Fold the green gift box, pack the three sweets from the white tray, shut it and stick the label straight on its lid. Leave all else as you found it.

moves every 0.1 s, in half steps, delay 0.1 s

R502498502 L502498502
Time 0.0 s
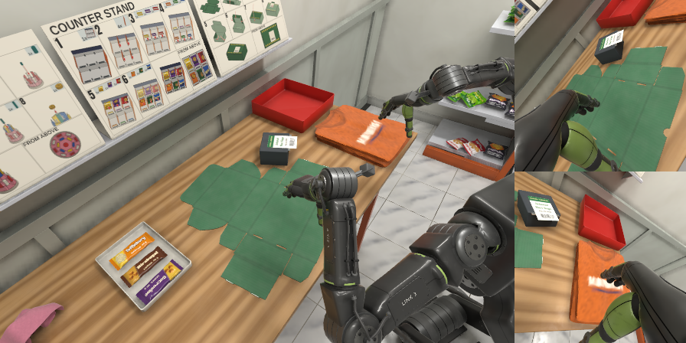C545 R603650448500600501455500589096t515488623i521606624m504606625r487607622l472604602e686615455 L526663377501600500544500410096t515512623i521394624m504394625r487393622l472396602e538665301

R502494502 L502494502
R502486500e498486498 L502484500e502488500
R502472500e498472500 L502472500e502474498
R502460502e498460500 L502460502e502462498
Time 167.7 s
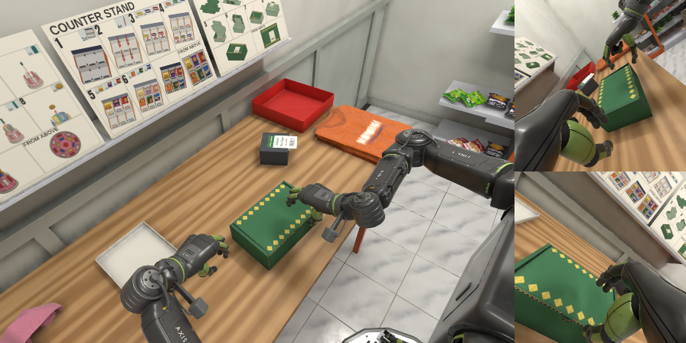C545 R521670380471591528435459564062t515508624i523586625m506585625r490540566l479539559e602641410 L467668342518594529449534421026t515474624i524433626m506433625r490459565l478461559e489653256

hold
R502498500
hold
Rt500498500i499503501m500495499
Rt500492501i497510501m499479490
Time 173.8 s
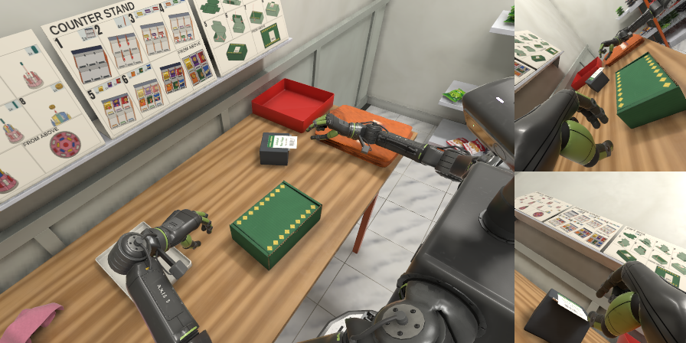C545 R540679477411543513457410507013t515527624i515566625m506543574r490540566l478539560e642673418 L455668361518594529449534421026t515474624i524433626m506433625r490459565l478461559e476653274

R488538501503500512500
R492522500
R495514497
hold
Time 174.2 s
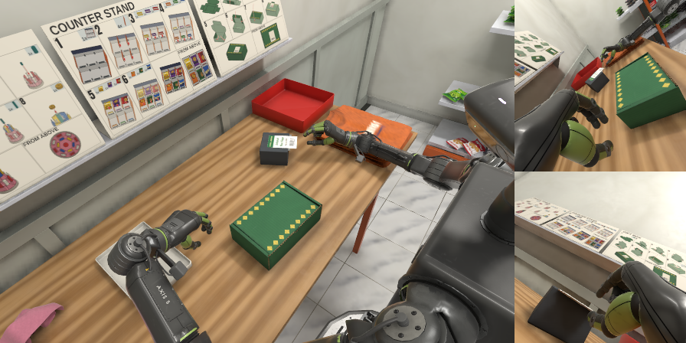C545 R538683478408537514463407504013t515527624i515566625m506543574r490540566l478539560e636676416 L455668360518594529449534421026t515474624i524433626m506433625r490459565l478461559e476653274

hold
R471522496496498499500
R446532498
R497504505500500500500 B500500500
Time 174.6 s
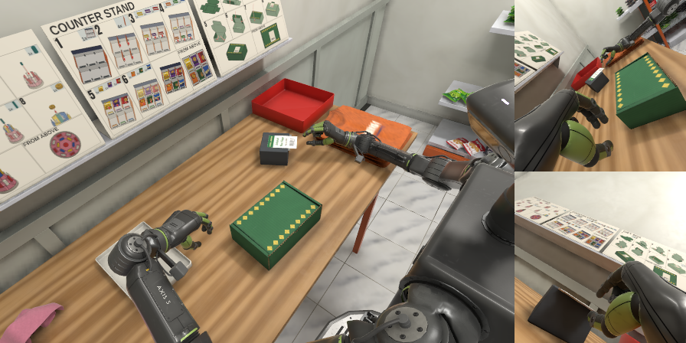C545 R536683478408537514464407504013t515527624i515566625m506543574r490540566l478539560e634676417 L455667360518594529449534421026t515474624i524433626m506433625r490459565l478461559e476653274

hold
R501506506
hold
hold
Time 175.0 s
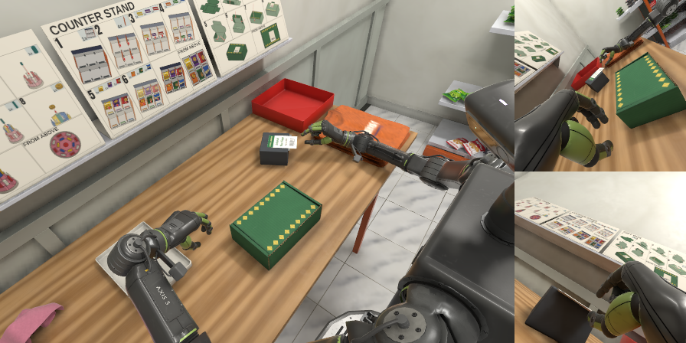C545 R536683479408536514464407504013t515527624i515566625m506543574r490540566l478539560e634676417 L455668360518594529449534421026t515474624i524433626m506433625r490459565l478461559e476653274

R501500504500500500500
R503494503
R502488502
R504484499
R503486497
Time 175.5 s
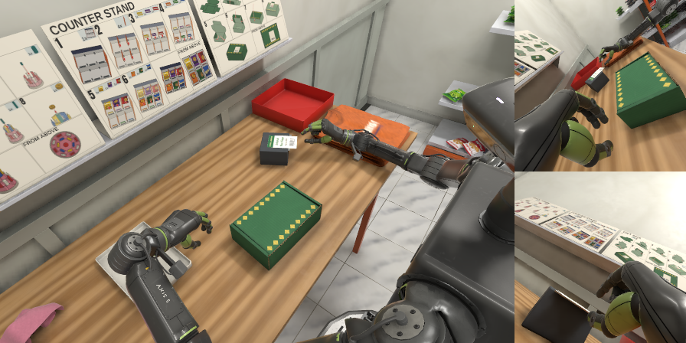C545 R536681480408537514464407504013t515527624i515566625m506543574r490540566l478539560e635675417 L455668361518594529449534421026t515474624i524433626m506433625r490459565l478461559e476653275

hold
hold
R502496498
hold
R499500496499500496500
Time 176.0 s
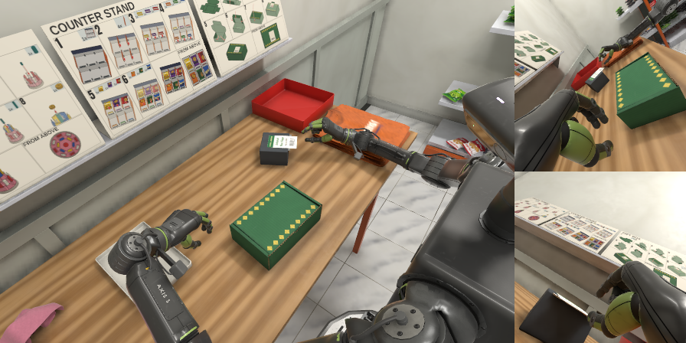C545 R536680479408536514464407504013t515527624i515566625m506543574r490540566l478539560e636675417 L455668361518594529449534421026t515474624i524433626m506433625r490459565l478461559e476653274

R494506493497500488500
R492506492497500484500
R492506492496500482500
R490508490496498482500
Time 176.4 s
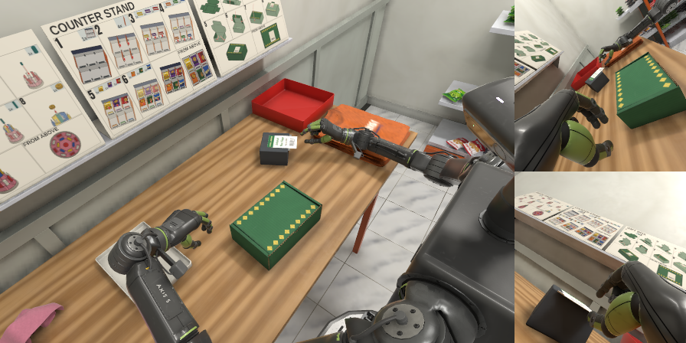C545 R535682478411543514457410506013t515527624i515566625m506543574r490540566l478539560e638674418 L455668361518594529449534421026t515474624i524433626m506433625r490459565l478461559e476653274

R490508492496500482500
R487506495497500486500
R479504497498500492500
R471504500499500496500
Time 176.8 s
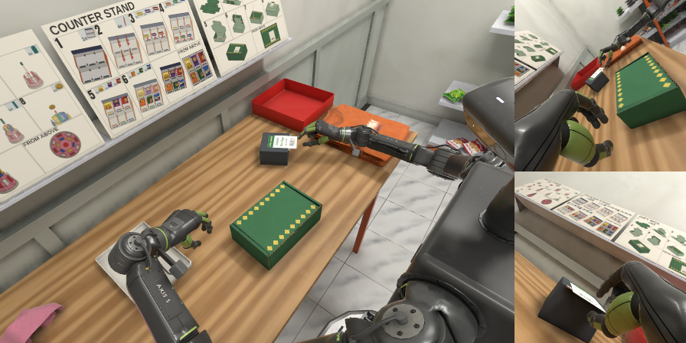C545 R532685477417555512446416508013t515527624i515566625m506543574r490540566l478539560e639670421 L455668361518594529449534421026t515474624i524433626m506433625r490459565l478461559e476653274

R468502503
R476502501
hold
hold
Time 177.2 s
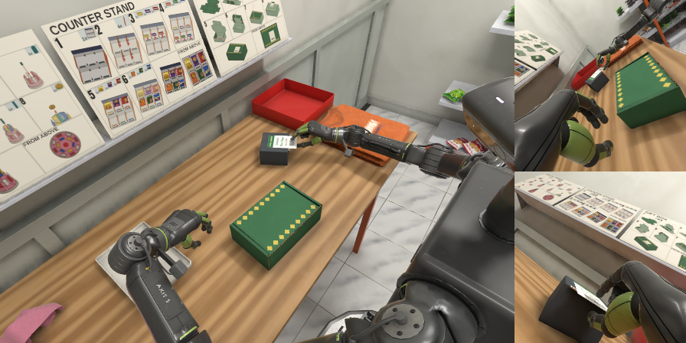C545 R525686477418556511445417508013t515527624i515566625m506543574r490540566l478539560e633670422 L455668361518594529449534421026t515474624i524433626m506433625r490459565l478461559e476653274

Rt500502500i500499500
R502498500t500506500i500495500
hold
Rt500505500i500495500
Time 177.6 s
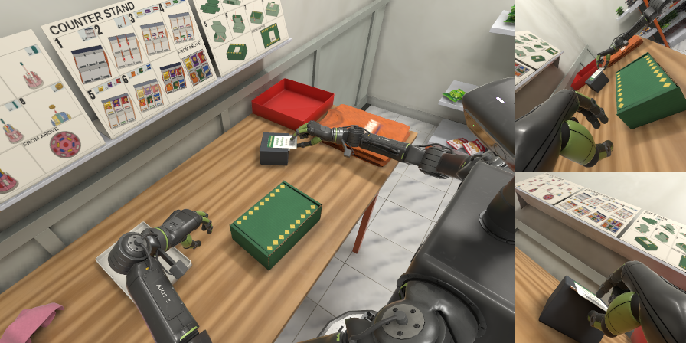C545 R526686477418556511445417508008t515531624i515564626m506543574r490540566l478539560e633670422 L455668361518594529449534421026t515474624i524433626m506433625r490459565l478461559e476653274

Rt500504500i500495500
Rt500504500i501495500
Rt500504500i501494500
Rt500505500i501494500
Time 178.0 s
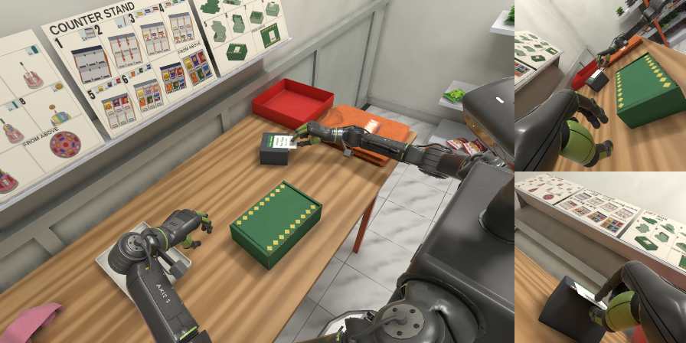C545 R526686477418556511445417508000t515536624i516558626m506543574r490540566l478539560e633670422 L455668361518594529449534421026t515474624i524433626m506433625r490459565l478461559e476653274

Rt500505500i501494500
Rt500506500i500499500
Rt500505498i501494498
Rt501511495i502487495m500500498r500500498l501500498
